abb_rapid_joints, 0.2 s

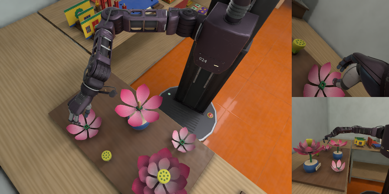R joints 92 62 -94 95 50 -52 54, 612 -314 126, 24 -7 -97, 96 -10 24, 26, tips 13 20 104, 20 59 106, 5 59 105, -9 34 55, -18 33 50. Torso joints 532. Base. Camera 732 18 752, -46 -24 -86, -52 85 4
MoveAbsJ [92.3,61.9,-94.4,95.0,50.2,-52.3,53.6], vmax, fine, tool0;
g_MoveTo 26.4;
Set_thumb [12.9,19.9,104.0];
Set_index [19.7,59.0,105.5];
Set_middle [5.2,58.8,105.2];
Set_ring [-8.5,33.8,55.2];
Set_little [-18.0,32.9,50.3];
Set_torso [531.7];
Set_base [0.0,0.0,0.0];

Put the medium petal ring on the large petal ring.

MoveAbsJ [89.9,61.2,-94.2,94.7,46.4,-53.0,59.4], vmax, fine, tool0;
g_MoveTo 26.8;
Set_thumb [13.0,20.1,104.0];
Set_index [19.7,59.2,105.7];
Set_middle [5.2,58.4,105.4];
Set_little [-17.8,32.9,50.4];
